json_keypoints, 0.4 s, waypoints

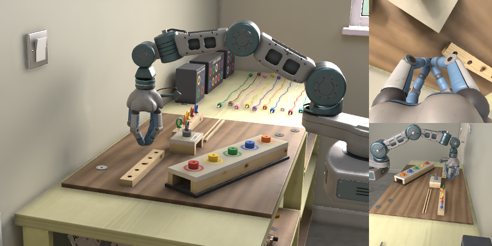R 722 0 56, 0 0 -100, 27 96 0, 10, tips 0 -14 158, 15 0 158, 0 15 158, -14 0 158. Base. Camera 112 1625 614, 27 -92 -28, -96 -29 3
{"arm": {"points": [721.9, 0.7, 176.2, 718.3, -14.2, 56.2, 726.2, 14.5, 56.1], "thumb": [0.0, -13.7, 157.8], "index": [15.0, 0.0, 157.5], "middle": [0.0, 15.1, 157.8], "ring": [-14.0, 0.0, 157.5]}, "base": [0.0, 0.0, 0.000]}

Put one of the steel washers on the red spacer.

{"arm": {"points": [612.5, 109.7, 213.4, 609.8, 99.6, 93.5, 615.1, 118.9, 93.4], "thumb": [0.0, -3.5, 152.9], "index": [0.9, 0.0, 150.5], "middle": [0.0, 0.8, 150.3], "ring": [0.0, 0.0, 149.9]}, "base": [0.1, 0.0, 0.000]}
